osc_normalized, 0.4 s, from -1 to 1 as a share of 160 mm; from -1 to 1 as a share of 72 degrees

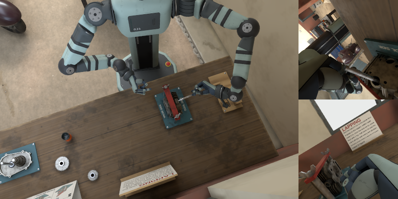R 380 -14 100, 28 94 -17, 96 -29 -2, 0, tips 17 37 67, 15 40 104, 5 37 62, -8 34 55. L 447 196 141, 19 -94 -28, 96 12 24, 0, tips 12 -52 97, 18 -35 102, 4 -24 94, -9 -37 46. Base. Camera 834 -45 1335, -31 2 -95, 13 99 -2

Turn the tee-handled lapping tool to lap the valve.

[-0.007, -0.004, 0.003, 0.000, 0.000, 0.000, 1.00, 0.000, 0.000, 0.000, 0.000, 0.000, 0.000, 0.000, 0.000, 0.000, 0.000, 0.000, 0.000, -0.094, -0.002, -0.056, 0.131, -0.644, -0.194, 1.00, 0.000, 0.000, 0.000, 0.000, 0.000, 0.000, 0.000, 0.000, 0.000, 0.000, 0.000, 0.000, 0.000, 0.000, 0.000]
